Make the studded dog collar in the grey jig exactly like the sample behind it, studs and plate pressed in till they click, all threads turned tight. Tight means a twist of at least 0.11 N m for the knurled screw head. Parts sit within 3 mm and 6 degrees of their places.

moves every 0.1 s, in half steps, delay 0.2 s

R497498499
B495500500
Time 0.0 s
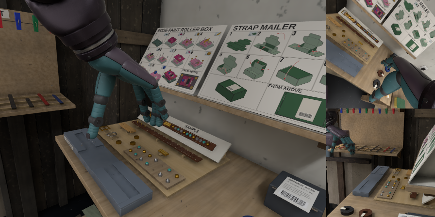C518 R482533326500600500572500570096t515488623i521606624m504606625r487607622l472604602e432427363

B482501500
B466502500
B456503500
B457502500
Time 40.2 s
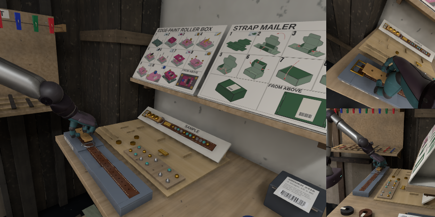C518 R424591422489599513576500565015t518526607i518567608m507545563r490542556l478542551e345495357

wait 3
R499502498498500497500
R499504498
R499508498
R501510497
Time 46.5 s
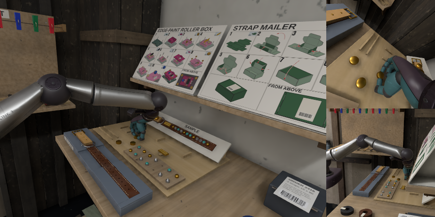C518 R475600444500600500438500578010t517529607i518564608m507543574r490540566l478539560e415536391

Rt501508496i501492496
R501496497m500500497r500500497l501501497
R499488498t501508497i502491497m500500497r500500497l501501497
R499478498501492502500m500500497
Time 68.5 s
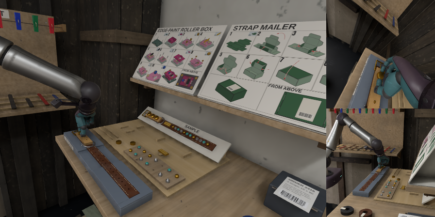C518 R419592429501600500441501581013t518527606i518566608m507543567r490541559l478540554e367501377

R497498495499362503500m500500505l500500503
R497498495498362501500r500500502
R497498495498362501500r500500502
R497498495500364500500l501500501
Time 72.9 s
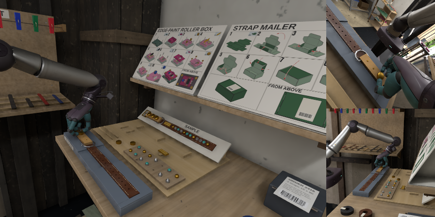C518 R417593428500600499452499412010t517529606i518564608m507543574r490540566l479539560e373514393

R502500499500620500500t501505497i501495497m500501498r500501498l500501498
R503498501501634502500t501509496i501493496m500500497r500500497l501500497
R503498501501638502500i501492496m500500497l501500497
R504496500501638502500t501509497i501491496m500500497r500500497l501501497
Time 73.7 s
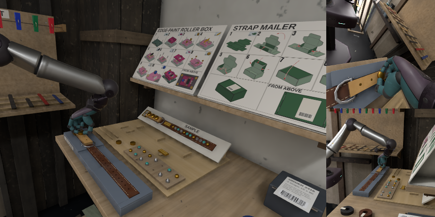C518 R418593429500600499402500520008t517530606i518563607m507543569r491540561l479540555e376510387

R504498495500638500500m500500497r499501497l500501498
R504498495502630499500t501507497i501493497r500501499
R504498495502594499500t500502499i500497499m500500501r500500501l500499500
R502498496502544499500t500499500i500501500l500499501
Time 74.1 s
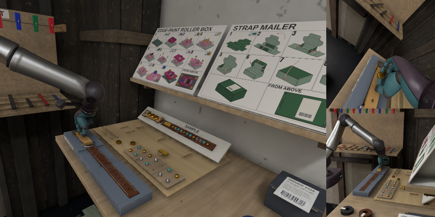C518 R419593429500600499446500584008t517530606i519563607m507543565r490540558l479540553e367502378

R501498497500474500500t500497500i500503500
R500498500500418500500
R500500500500382500500
R499500498501366502500m500500502r500500501l501500502
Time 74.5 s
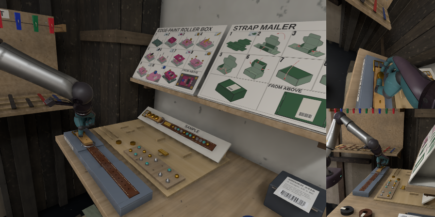C518 R419592429500600500463500593011t517528606i518566608m507543567r491540559l478540553e362498371

R498500497501362502500i499500500m500500504r500500503l500500504
R497498495499362503500m500500505r500500504e550556566
R495498496499362503500m499500504l500500503
R495498496499362503500m499500503r500500502
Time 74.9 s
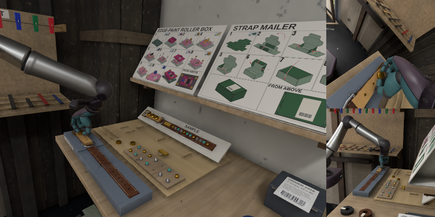C518 R419593429501600500409501542012t517527606i518566608m507543570r491540562l479539556e373505382

R497500495501362502500m500500502r500500502
R497500495500364500500l500500501
R497498495500364500500r499500502
R498498497500370500500t500505500i500495500
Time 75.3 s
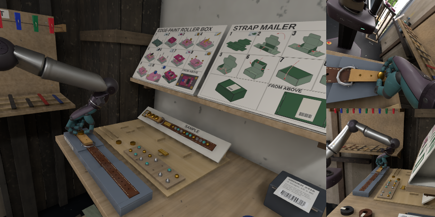C518 R418593428500600500406500465012t517527606i518566608m506543574r491540565l479539558e377513390

R498498497498406501500t500501500
R499498498498456501500i501495500
R499498498500526500500t500501499i501498499
R502500499499582498500t500506497i501496497m500500498r500501498l501500499
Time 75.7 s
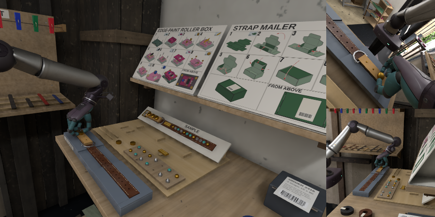C518 R418593428499600500448500415010t518528607i518563608m507543574r490540566l478539559e373514393

R503500501499618498500t500510496i501493495m500500497r500500497l501500497
R503498501500632500500i501492496m500500497
R503496501500638500500t501509497i501491496m500500497r500500497l501500498
R503496501501638502500m500500497r500500497l501500498
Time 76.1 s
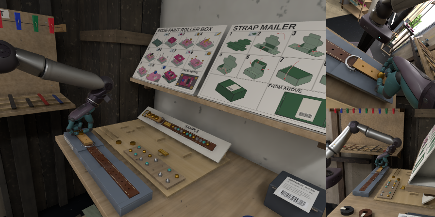C518 R418593428500600499417500444008t517530606i518563607m507543571r490540564l479540557e375515393

R504498500501638502500m500500497l500500498
R503498498502638499500m500500497r500500497l500500498
R503498498500638500500
R505498497500638500500m500500497r500501497l500501498
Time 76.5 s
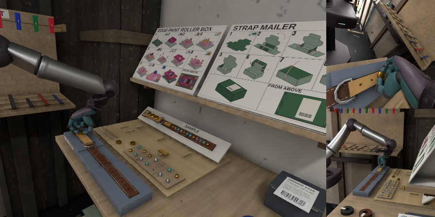C518 R418593429500600500402500520008t518531606i518563607m507543568r490540561l479540555e376510388

R504498495500638500500
R504498495500630500500t500506498i501493497
R504498495500594500500t500502499i500497499m500500501r500500501l500499501
R502498496502544499500t500499500i500501500m500500502
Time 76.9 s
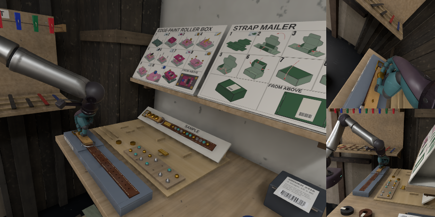C518 R419593429500600499446500584008t518531606i518563608m507543564r490540558l478541552e367502377

R502498499502474499500t500497500i500503500r500499501
R500498500502418499500e545528554
R500500500500382500500
R499500498500368500500m500500502r500500502l501500502
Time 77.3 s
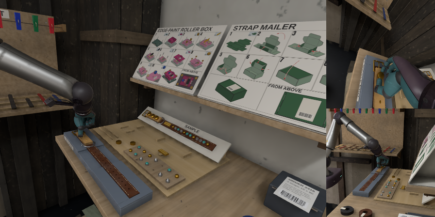C518 R419592429500600500463500593011t518528606i518566608m507543566r490540559l478540553e362498371

R498500497499362503500m500500505l501499502
R497498495499362503500m500500506r500501504l501499503
R497500495499362503500m500500505r500501504
R495498496499362503500t499500500l500500502
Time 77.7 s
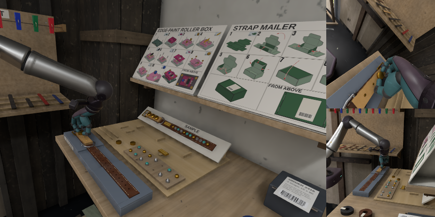C518 R419593429501600500410501543012t518527606i518566608m507543570r490539561l479539555e372505382

R497498495501362502500r500500502l500500502
R497498495500362500500m500500501r500500502
R497498495500364500500l500500501
R498500497500370500500t500505500i500495500l500501501
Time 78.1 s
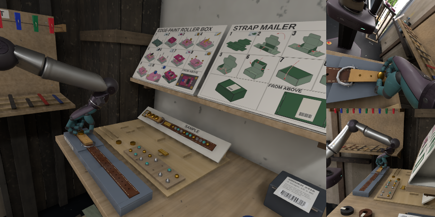C518 R418593429500600500406500465012t517528606i518566608m507543574r490540565l479538558e377513390

R498498497498408501500t500501500
R499498498498456501500t500499500i500495500
R499498498500522500500t500501499i500498499
R502500499500576500500t500506498i501495497m500500498r500500498l500500498
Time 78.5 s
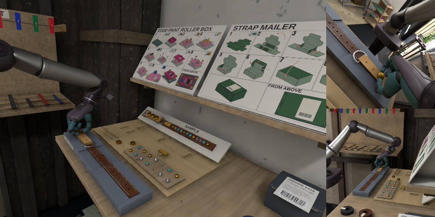C518 R418593428499600500448500415010t517528607i518563608m507543574r490540566l479539559e373514393

R502500499499612498500t501510496i502493495m500500497r500500497l501500497
R502498499500626500500i501492496m500500497
R503498501500630500500t502510497i502491496m500500497r500500497l501501498
R504498500500624500500m500500497r500500497l500500498
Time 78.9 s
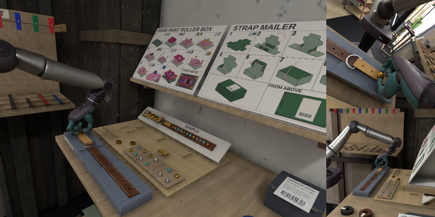C518 R418593429500600500419500442009t517530606i518563607m507543572r490540564l479539557e375515393

R503498498501590502500m500500497r500500497l500500498
Rt502509496m500500497r500500497l500500498
hold
R501498497500506500500t503509496i500490495m500500497r500501497l500501498
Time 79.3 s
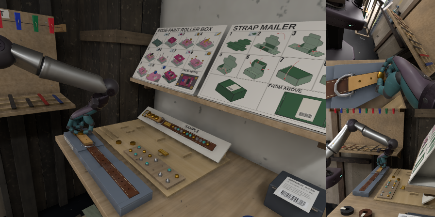C518 R418593429500600500400500501008t516530606i519563608m507543568r491540560l479540555e377511389

hold
hold
Rm500501498r499501499l500501499
R502498499502520499500t504514493i503485492
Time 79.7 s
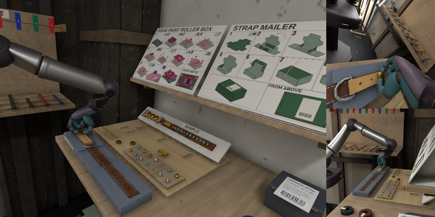C518 R418593429499600500400499505008t516530606i518563608m507543565r491541557l479541552e377511388

R502498499500554500500t504519490i504481489m500501499r499502499
R502498499500588500500
R503498498500608500500t503520490
R503498498500594500500i504480488
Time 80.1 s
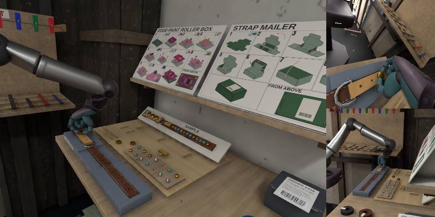C518 R418593429500600500402500521009t517530606i518563608m507544563r490542556l478542551e376510387

R503498498500562500500
hold
hold
hold
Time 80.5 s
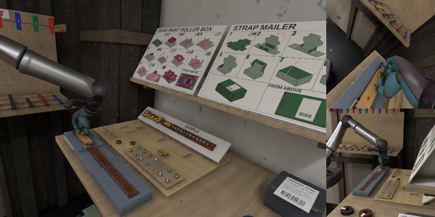C518 R418592429499600500423500564009t515530606i518563608m507545563r490543556l478542551e371504381

hold
R501498497
hold
hold
Rt506520489l500500499
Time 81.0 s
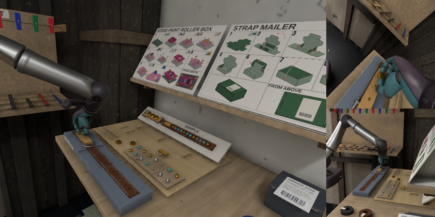C518 R418592429499600500425500566009t515530606i519563608m507545563r490543556l478542551e370504380

hold
hold
hold
hold
Rt505515493i502485492
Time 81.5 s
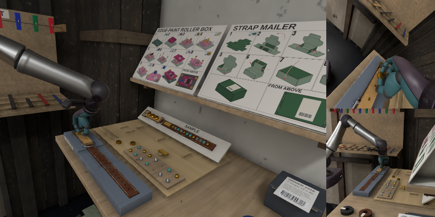C518 R418592429499600500425500566009t516530606i519563608m507545563r490543556l478542551e370503380

Rt501504498i500495498
R503498498t500499500i500501500
Rt499496500i500504500
Rt499494500i500506500m500500501
Rt500495500i499505499m500499505r500500503l500499501
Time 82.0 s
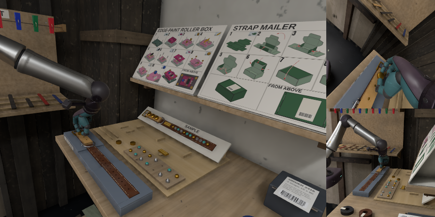C518 R419592429499600500425500566009t516530606i518564608m507545563r490543556l478542551e370503380

Rt501498500i499502500m500498507r500499504l501498505
Rt502500500m500499507r501496505l501499504
Ri500499500m500500505r500498505l501499506
R499498498m500501504r500500504
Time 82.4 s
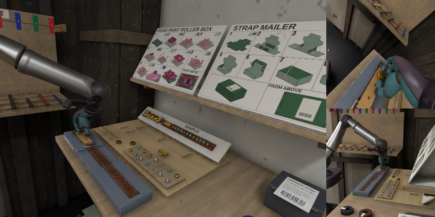C518 R419592429500600500425500566017t515524606i517570608m507543568r490542559l478540552e371504380

R499496498r500501503l500499504
R499488498r500500502
R501480497500502500500
R508476497500516500500r500500501
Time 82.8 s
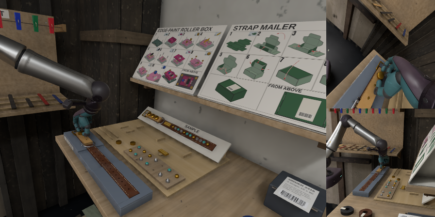C518 R419592429499600500425500566017t517525606i517569608m507544574r490541564l478539559e371504380

R518478498500530500500r500500501
R536484496500542500500l501500500
R554488496502546499500
R579492497502548499500
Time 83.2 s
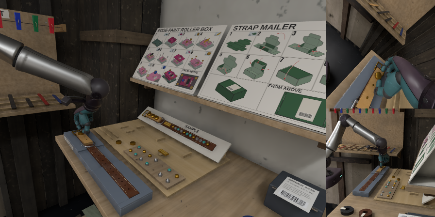C518 R420589429499600499430500571017t517525606i517569608m507544574r490540566l478539560e370502378

R598496496500548500500
R609498496500548500500
R614500496500546500500
R613498494502546499500
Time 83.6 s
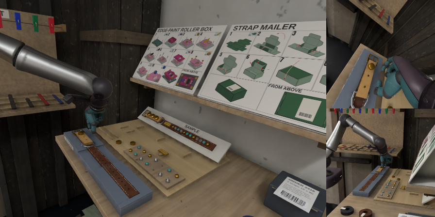C518 R431588429500600500451500587017t517525606i517569608m507544574r490540566l479539560e372503379

R614498496502546499500
R614498496502548499500
R614502496499548498500
R609510496499548498500
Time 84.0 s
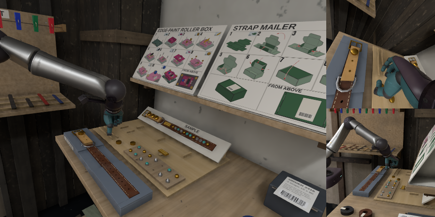C518 R450588428499600500476500597017t517525606i517569608m507544574r490540566l479539560e380508384

R599520495500546500500
R572532497502546499500
R543540496502548499500
R515540497501548497500
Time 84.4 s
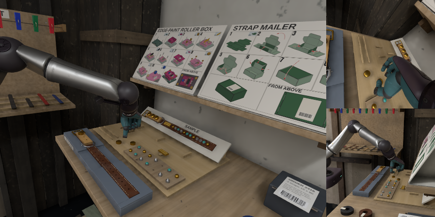C518 R468589428499600499504501600017t517525606i517569608m507544574r490540566l479539560e388514388

R503532498501544497500
R501520497501530497500
hold
R501502497500506500500
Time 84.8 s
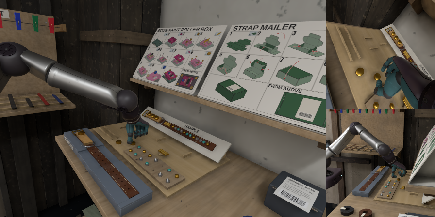C518 R474596428500600500530500595017t517525606i517569608m507544574r490540566l479539560e386516391

hold
hold
R499500498
R499506498
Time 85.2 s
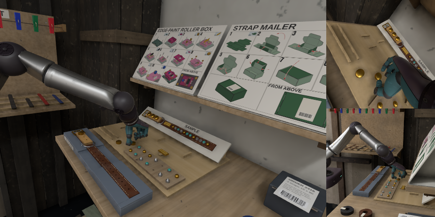C518 R474597428500600500537500593017t517525606i517569608m507544574r490540566l479539560e385516392

R499514498
R499518498
R501516497
hold
hold
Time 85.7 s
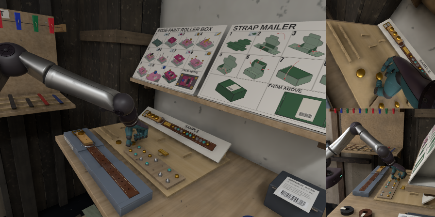C518 R474599428500600500537500593017t517525606i517569608m507544574r490540566l479539560e385517392

hold
Rt500505500i500495500
R499500498
Ri501495500
R499500498i501495500
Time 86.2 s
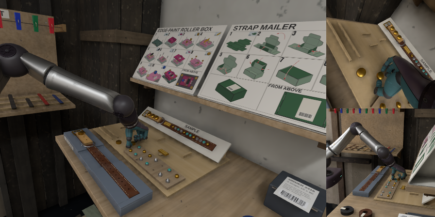C518 R474600428500600500537500593015t517526607i517568608m507544574r490540566l479539560e385517393

Rt500499499i500499499
Rt501503498i501496498m500500498r500500498l500501498
Rt501507497i501493497m500500497r500500497l501500497
Rt501508497i501493497m500500497r500500497l501500497
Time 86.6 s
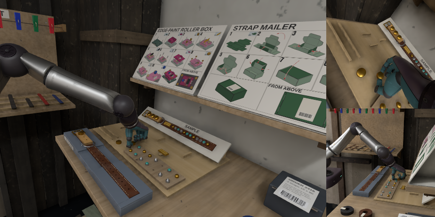C518 R474600428500600500537500593011t517528606i518563607m507544574r490540566l479539560e385517393

R499496498t501509497i501491497m500500497r500500497l501500497
R501488497m500500497r500500497
R501480497500492500500m500500497r500500497l500500498
R501472497500478500500m500500497r500500497l500500498
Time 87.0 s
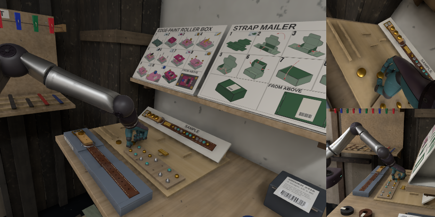C518 R474600428500600500537500593008t518530606i518562607m507544570r490540562l479539556e385517393

R501464497500464500500
R499454498500456500500m500500497r500501497l500501498
R485444495500454500500
R461442487500454500500m500500497
